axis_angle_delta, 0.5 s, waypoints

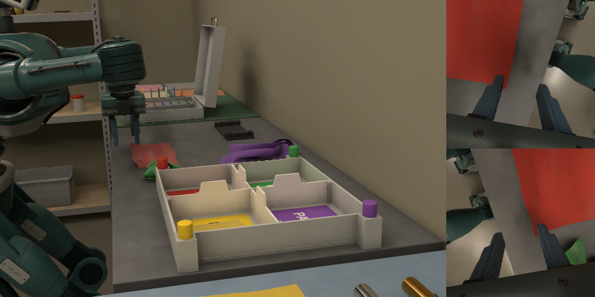R 309 -84 72, 0 1 -100, 100 0 0, 44. L 302 101 55, -1 1 -100, -100 0 1, 44. Base. Camera 310 -1491 401, 18 95 -25, 98 -19 -4

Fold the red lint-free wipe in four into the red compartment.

right position: 1.6 2.2 2.4; rotation: 0.01 0.02 -1.00 22.5; gripper: 4.7
left position: 1.9 2.6 3.3; rotation: 0.19 0.60 0.77 0.1
base: 0.0 0.0 0.0
